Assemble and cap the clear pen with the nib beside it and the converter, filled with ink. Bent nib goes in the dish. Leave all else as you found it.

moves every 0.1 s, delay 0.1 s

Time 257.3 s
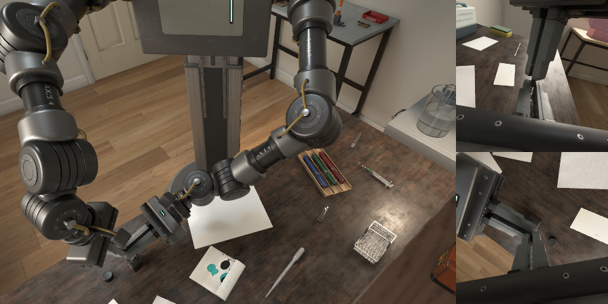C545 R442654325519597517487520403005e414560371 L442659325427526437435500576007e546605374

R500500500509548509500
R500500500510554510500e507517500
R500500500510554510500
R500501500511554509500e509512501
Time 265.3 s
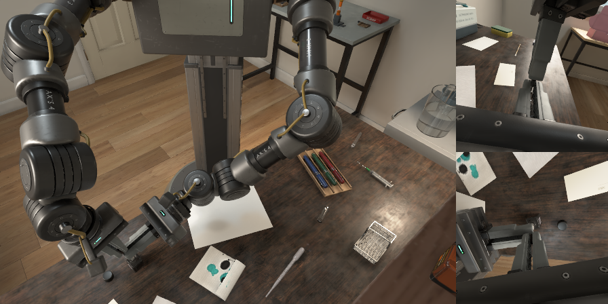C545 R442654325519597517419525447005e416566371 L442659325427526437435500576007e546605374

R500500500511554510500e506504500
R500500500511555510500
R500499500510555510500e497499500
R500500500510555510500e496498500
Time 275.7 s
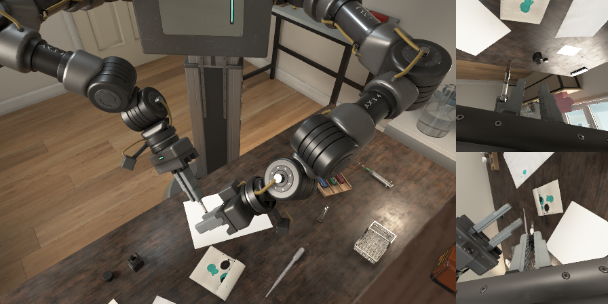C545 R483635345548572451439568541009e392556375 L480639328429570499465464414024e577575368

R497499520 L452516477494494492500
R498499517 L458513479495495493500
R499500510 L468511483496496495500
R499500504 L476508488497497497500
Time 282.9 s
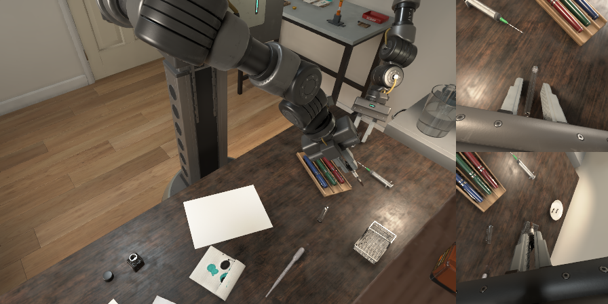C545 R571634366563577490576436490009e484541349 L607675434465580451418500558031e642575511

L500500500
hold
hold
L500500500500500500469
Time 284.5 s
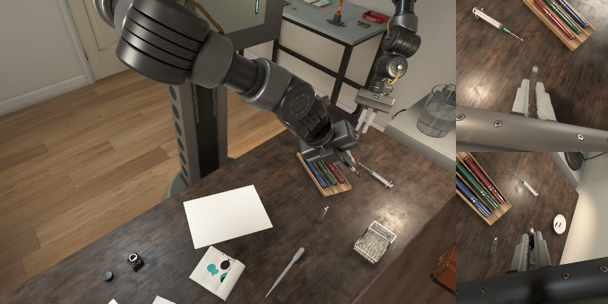C545 R571635371566572519575436485009e475549343 L608662435464577447418501558011e641569521

R499500517530482495500 L483475466487503507500
R499501515527483496500 L476486454485503508500
R499501513523485497500 L474491451484502508500
R498500513518488498500 L473490452484501507500
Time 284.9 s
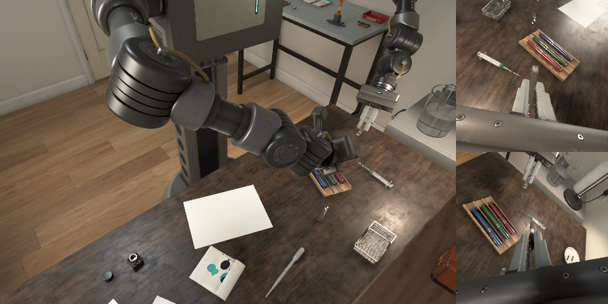C545 R571635377561554558575438478009e471564341 L600655419454561435420504560011e642573514

R498499512513492499500 L472487455485501506500e501520468
R498499507507496499500 L474485461488501505500e501513470
L477484469491500504500
R500500500 L482486477495500502500
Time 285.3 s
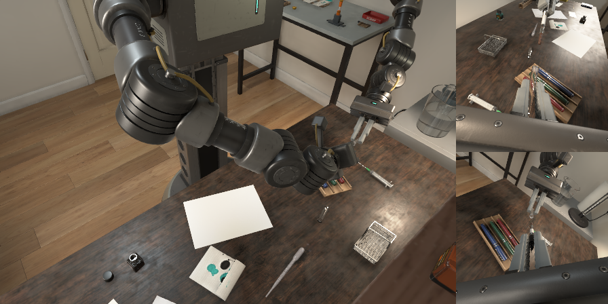C545 R570635380557545569576439477009e472570342 L589649403449545427421508560011e642579502

L487490485
L493494492
hold
L500500500
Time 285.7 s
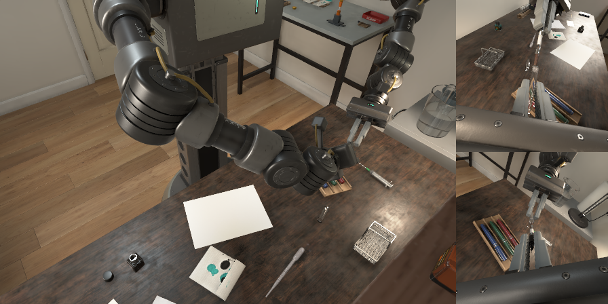C545 R570635380557545569576439477009e472570342 L585646399449544426421509560011e642580498

hold
hold
L500500499
L499499497
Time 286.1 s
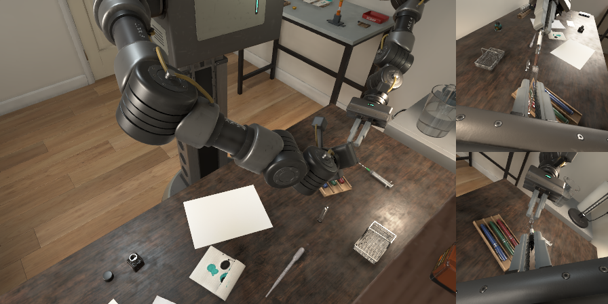C545 R570635380557545569576439477009e472570342 L586646399449544426421509560011e642580498

L497498495
L497498495
L497498496
L497497496
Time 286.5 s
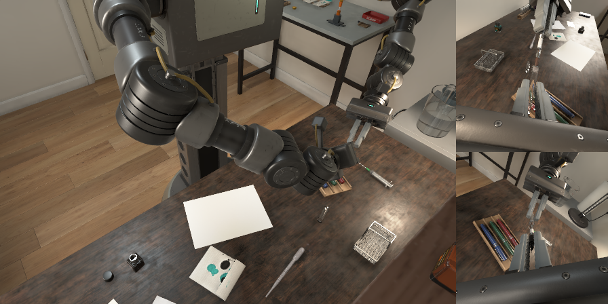C545 R570635380557545569576439477009e472570342 L585646397449544426421509560011e642580497

L496497496
L496497496
L496497496
L497497496
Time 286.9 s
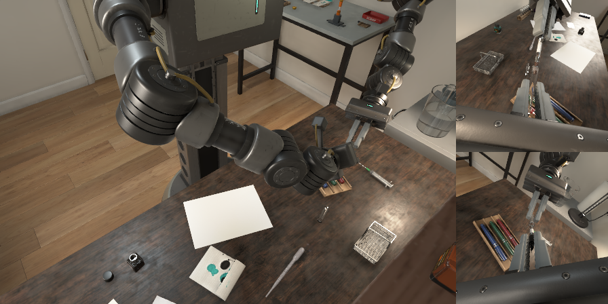C545 R570635380557545569576439477009e472570342 L583644396449544426420509560011e642580495

L497497496
L497497496
L496497496
L496497496
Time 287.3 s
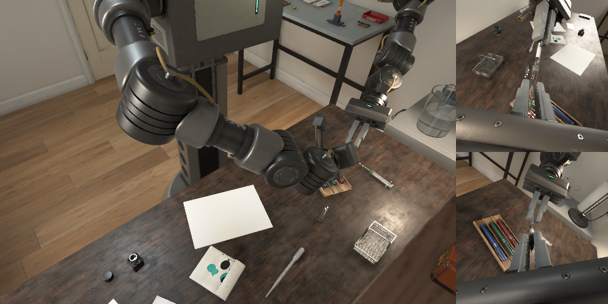C545 R570635380557545569576439477009e472570342 L582643394449544426421509560011e642580494

L496497496
L496497496
L497497497
L497497497
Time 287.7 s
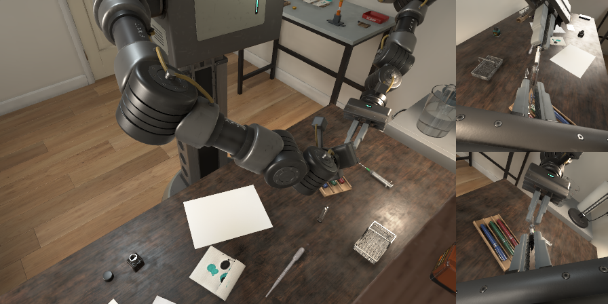C545 R570635380557545569576439477009e472570342 L580642392449544426421509560011e642580492

L497497496
L496498496
L497498496
L497497496
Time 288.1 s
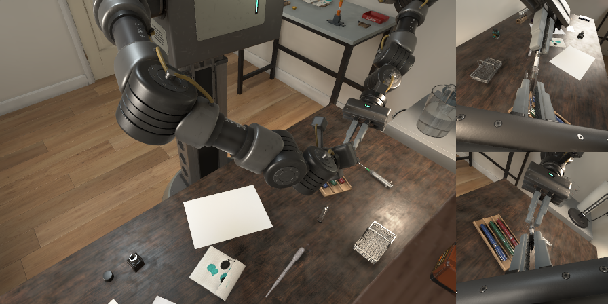C545 R570635380557545569576439477009e472570342 L579641391449544426421509560011e642580490

L497497496
L496497496
L496497496
L496497496
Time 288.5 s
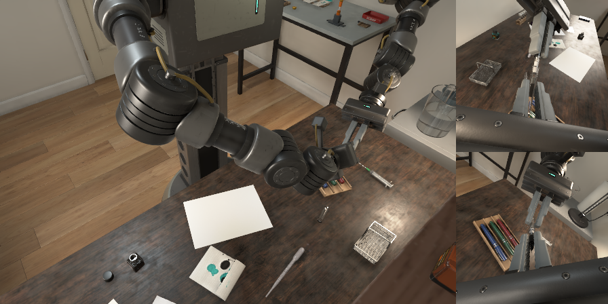C545 R570635380557545569576439477009e472570342 L578640389449544426421509560011e642580489

L497497496
L497497496
L497497496
L496496496
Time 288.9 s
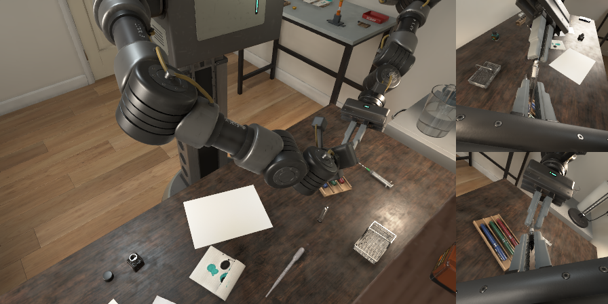C545 R570634380557545568576439476009e472569342 L577639388449544426420509560011e642579487

R500500500 L500500500500500500500
L500500501
hold
hold
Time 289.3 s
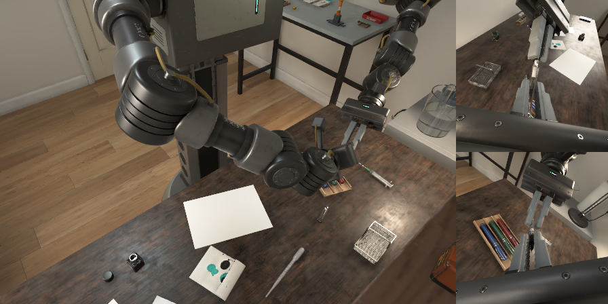C545 R570635380557545569576439477009e472569342 L577639388450545426420509560011e642579487

hold
hold
R500500500502502503500 L500500500499501500500
R500500500513510516500 L499499499
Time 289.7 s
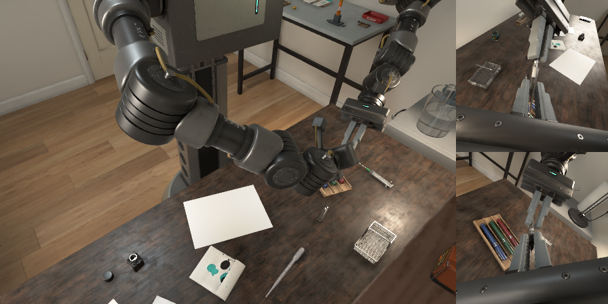C545 R570634380557545568576440475009e472569342 L577639388449544426421509560011e642580487

R500500501524520530500
R499500500531525538500 L499499498499500500500
R499500501533527541500 L499499498
R500500501534527541500 L499500499
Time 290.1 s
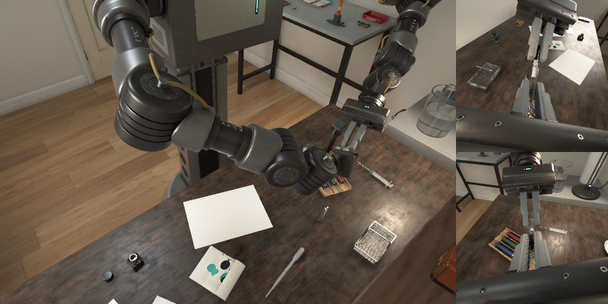C545 R570634380557545568578496437009e469574341 L577639388449544426421510560011e641580487

R501500501533527541500 L499499500
R501501501533526540500
R500500501533526540500 L499498500
R500501501533526541500 L500498499
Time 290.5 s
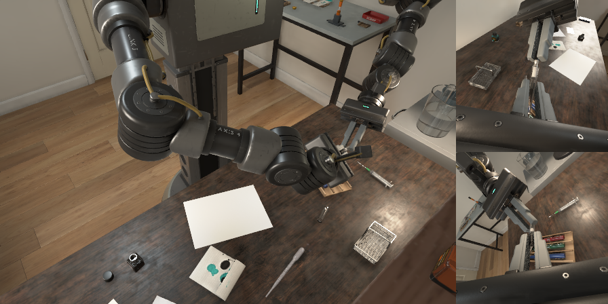C545 R570634380557545568534563430009e468580342 L577639388449544426421510560011e641580487

R500500500532526540500 L500499498
R501501501533527541500 L500501499
R500500500533526540500
R500500501533526540500 L499500501
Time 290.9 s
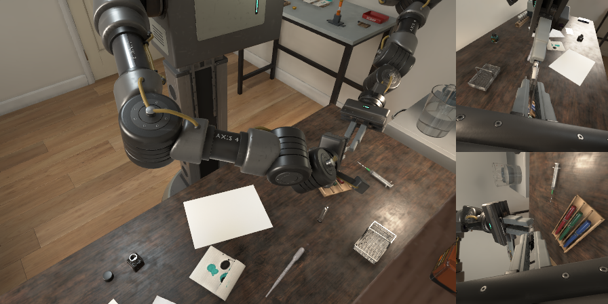C545 R570635380557545568468589468009e467587344 L576639387449543426421510560011e641580487

R500499500529523535500
R500500500507506509500 L500500501
R500500500483487480500
R500500500470476463500 L500500500
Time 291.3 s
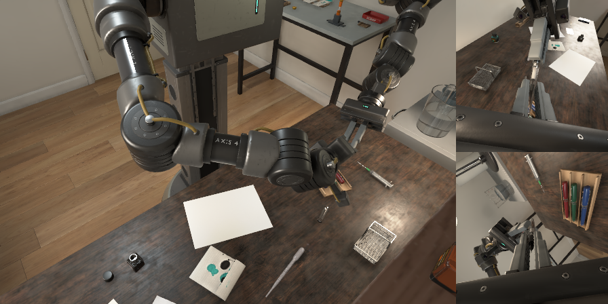C545 R570635380557545568452586483009e468588344 L576639388449543426421510560011e641580487

R500499500467474460500
R499499500467474460500 L499500500
R499499500467474460500e501482495 L499499501
R500500500467473459500 L500499500
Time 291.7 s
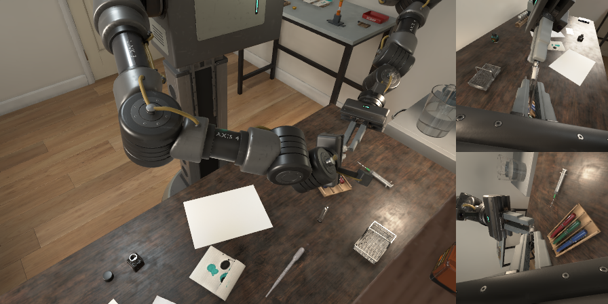C545 R570634380557545568516575436009e468582342 L576639388449543426421510560011e641580487

R500500500467473459500 L502499499
R500500500467474460500 L501501499
R499500500468474460500 L499501500
R499500500467473460500
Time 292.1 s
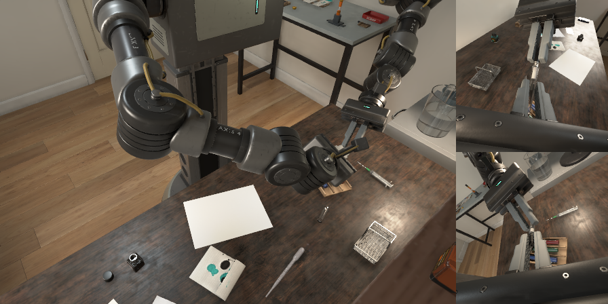C545 R570635380558545568570517430009e469576341 L576639387449543426421510561011e641580487

R500500500467473460500 L499499502
R500499500467474460500 L500499501
R500500500469476462500 L500499500
R500500500480485476500
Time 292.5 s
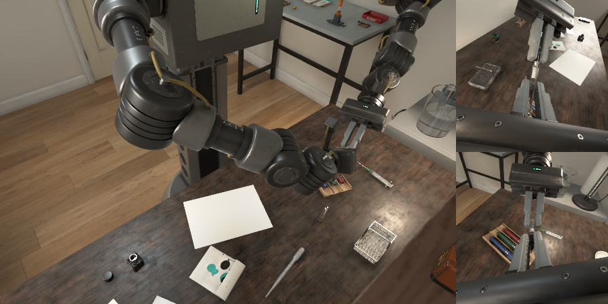C545 R570634380558545568579448468009e471571341 L576639388449543426421510560011e641580487

R500500500492493490500
hold
hold
hold
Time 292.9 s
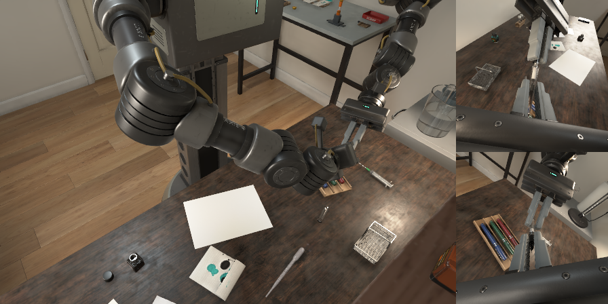C545 R570634380557545569576439477009e472570342 L576639387449543426421510560011e641580487

L499499499
L498498498
L497498497
R500500500502502503500 L497498497
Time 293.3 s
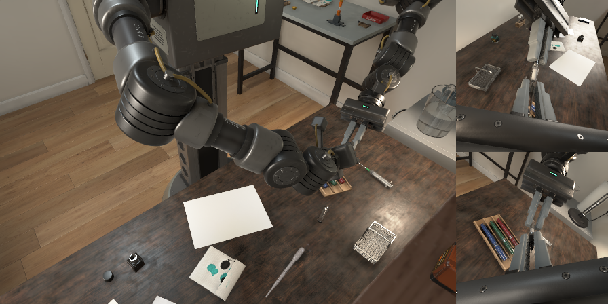C545 R570634380557545568576439477009e472570342 L576639387449543426421510560011e641580486

R500500500512510515500
R500500501524519529500
R501500501531524538500
R501500501532525539500
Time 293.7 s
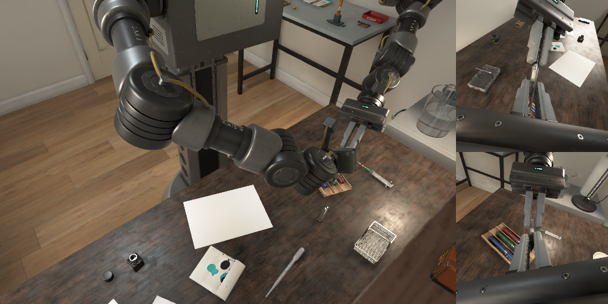C545 R570634380557545568582477447009e470573341 L576638386449544426421510560011e641580486

R501500501532526540500
R500501501532526540500
R500500501532526539500
R500501501532526539500
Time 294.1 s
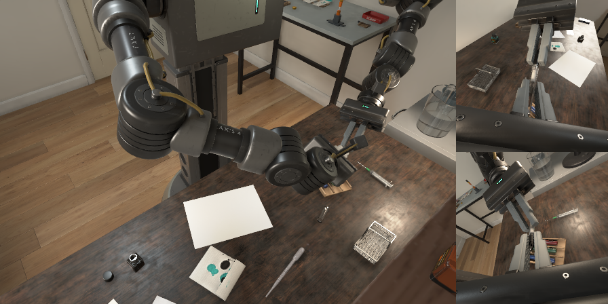C545 R570634380557545568551546427009e468579342 L576638387449544426421510560011e641580486

R500500501532526539500
R501500501532526540500
R501500501532526540500
R501501501532525539500e501511504
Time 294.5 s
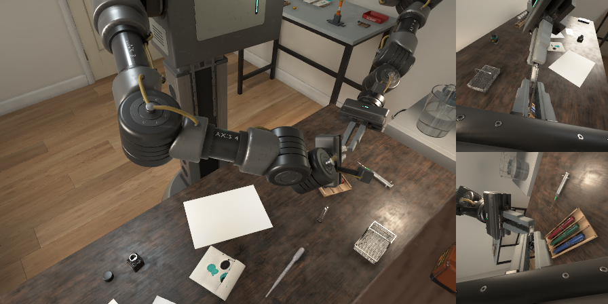C545 R570634380557545568490587451009e467585343 L576638386449543426421510560011e641580486

R500501502532525539500
R500500501532526540500
R500500501532526540500
R501500501532526539500
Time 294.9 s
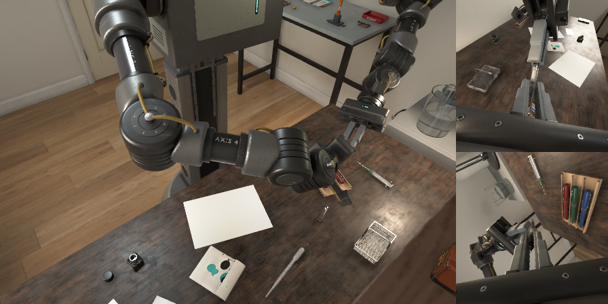C545 R570634380557545568435575505009e467590345 L575638386449543426421510560011e641580486

R501500501532525539500
R501500501532525540500
R501500501532525539500
R500500502532526539500
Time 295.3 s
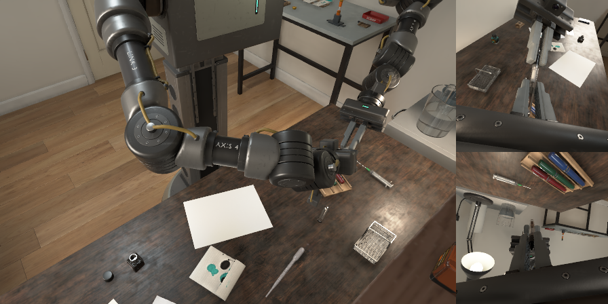C545 R570634380557545568419518556009e469595347 L576638386449543426421510560011e641580486

R500500502532526539500
R501500501532525539500
R501500501532525539500
R501500501532526540500
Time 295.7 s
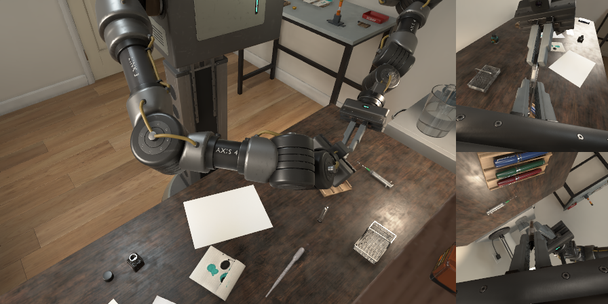C545 R570634380557545568453450573009e471600350 L576638386449543426421510560011e641580486

R501500501532525539500
R500500501532525539500e503505504
R500500501532526539500e501502501
R500500501530524536500e500499499
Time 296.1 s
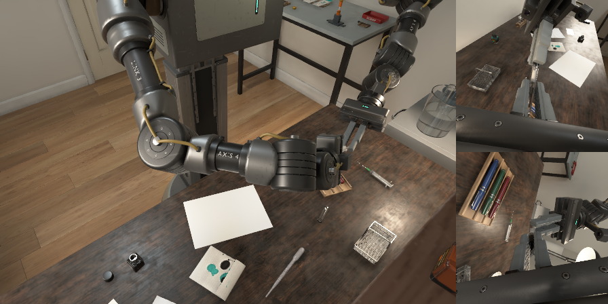C545 R570634380557545568515412546009e472603352 L576638386449543426421510560011e641580486

R501500501519515523500
R501500501508506510500
hold
hold
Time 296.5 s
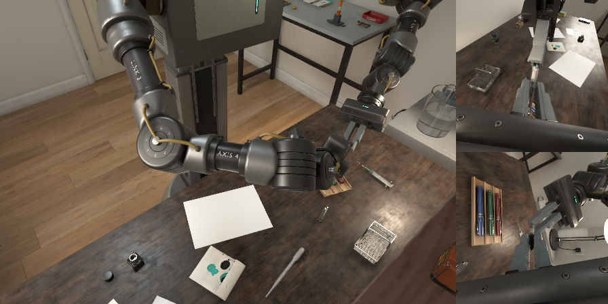C545 R570634380557545568539412526009e472603352 L576638386449544426421510560011e641580486

R500500501500500499510
hold
hold
hold
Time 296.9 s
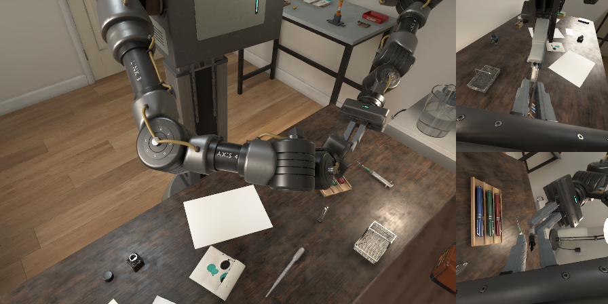C545 R570634380558545568538411526019e471603352 L575638386449543426421510560011e641580486

R500500500498498498500
R500500500487490485500
R500500500476481471500
R499500499470475463500
